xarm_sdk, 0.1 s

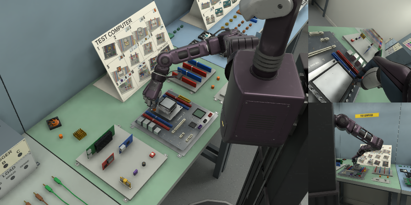R 350 -295 49, 1 0 -100, 41 91 0, 0, tips 13 33 105, 15 41 105, 6 36 60, -8 34 54, -18 33 48. Base. Camera 248 641 1043, 8 -69 -72, -99 -11 0
arm.set_servo_cartesian([350.4, -294.7, 48.9, 179.9, 0.6, 155.9])
arm.set_gripper_position(0)
arm.move_thumb(12.8, 33.0, 104.8)
arm.move_index(14.5, 41.5, 105.0)
arm.move_middle(5.6, 36.2, 60.3)
arm.move_ring(-8.4, 33.9, 53.7)
arm.move_little(-17.6, 32.7, 48.5)
base.move(0.0, 0.0, 0.0)

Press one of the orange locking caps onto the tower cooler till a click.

arm.set_servo_cartesian([349.3, -295.4, 37.1, 180.0, 0.3, 155.9])
arm.move_thumb(13.7, 42.7, 101.8)
arm.move_index(16.2, 33.5, 101.9)
arm.move_middle(5.5, 36.2, 58.8)
arm.move_ring(-8.4, 33.9, 51.7)
arm.move_little(-18.1, 33.0, 47.2)
base.move(-0.1, 0.1, 0.0)
